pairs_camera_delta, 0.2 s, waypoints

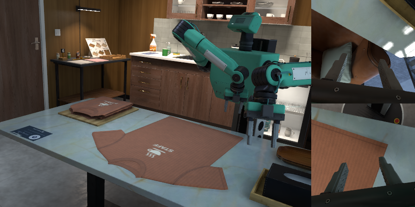R 405 34 1435, -1 83 56, 99 11 -14, 60. L 327 121 839, -11 99 -10, 99 10 -13, 60. Base. Camera 1338, 6 -96 -28

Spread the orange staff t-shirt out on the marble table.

R: position x=+0 y=+0 z=+0 rotation rx=+0.0 ry=+0.0 rz=+0.0 | L: position x=+1 y=+0 z=+0 | base forward=-12 left=+15 turn_left=-5.3
